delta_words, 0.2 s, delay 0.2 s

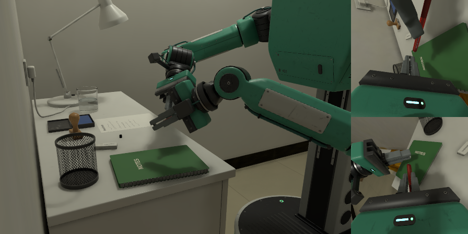R -10 227 747, -11 59 -80, -80 43 43, 10. L -45 230 677, -81 53 25, 47 84 -26, 3. Camera 329, 0 30 95, 100 0 0

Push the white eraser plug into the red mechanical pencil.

R left 2 away 2 tipaway 0 close 3 L left 1 away 1 close 3
